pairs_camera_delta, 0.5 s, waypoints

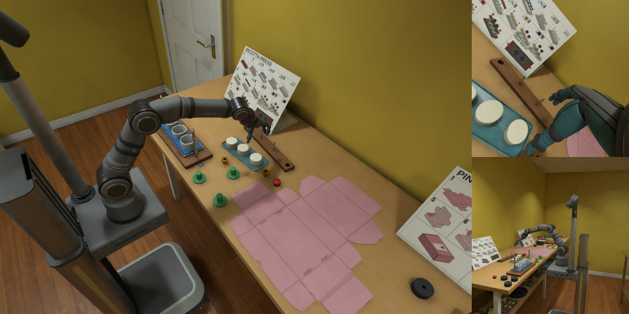R 88 -84 1145, 0 71 71, 82 -41 41, 79, tips 13 -7 104, 20 85 105, 6 85 105. Base. Camera 1780, 0 -71 -71

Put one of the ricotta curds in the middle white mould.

position x=+1 y=+67 z=+65 rotation rx=-0.1 ry=+0.2 rz=+0.0 grip=-1 thumb thumb_x=+0 thumb_y=+0 thumb_z=+0 index index_x=+0 index_y=+0 index_z=+0 middle middle_x=+0 middle_y=+0 middle_z=+0 | base forward=+0 left=+0 turn_left=+0.0
